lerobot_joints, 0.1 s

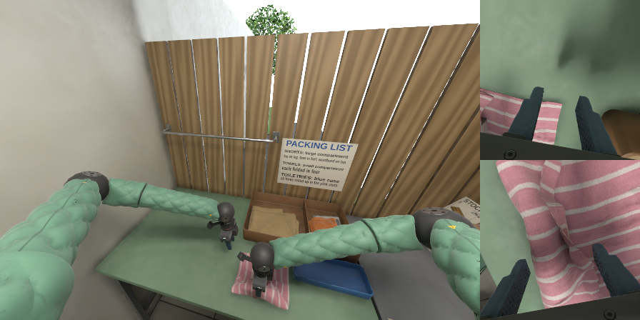R joints 78 24 -116 120 -123 71 15, 523 35 64, 10 1 -100, 100 0 10, 72. L joints 78 49 -109 112 -107 62 -23, 654 200 77, 0 -10 -99, 100 0 0, 38. Torso joints 833. Base. Camera 154 25 821, 86 22 -46, 25 -97 0
{"right_j1.pos": 77.8, "right_j2.pos": 23.6, "right_j3.pos": -115.5, "right_j4.pos": 119.5, "right_j5.pos": -122.5, "right_j6.pos": 71.4, "right_j7.pos": 15.0, "right_grip.pos": 66, "left_j1.pos": 78.1, "left_j2.pos": 49.3, "left_j3.pos": -109.0, "left_j4.pos": 112.0, "left_j5.pos": -106.8, "left_j6.pos": 62.0, "left_j7.pos": -22.8, "left_grip.pos": 35, "t1.pos": 832.7, "forward.pos": 0.0, "left.pos": 0.0, "turn_left.pos": 0.0}

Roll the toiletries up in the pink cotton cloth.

{"right_j1.pos": 77.8, "right_j2.pos": 23.8, "right_j3.pos": -115.6, "right_j4.pos": 120.1, "right_j5.pos": -122.8, "right_j6.pos": 71.6, "right_j7.pos": 15.5, "right_grip.pos": 66, "left_j1.pos": 78.1, "left_j2.pos": 49.3, "left_j3.pos": -109.0, "left_j4.pos": 112.0, "left_j5.pos": -106.8, "left_j6.pos": 62.0, "left_j7.pos": -22.8, "left_grip.pos": 35, "t1.pos": 832.7, "forward.pos": 0.0, "left.pos": 0.0, "turn_left.pos": 0.0}
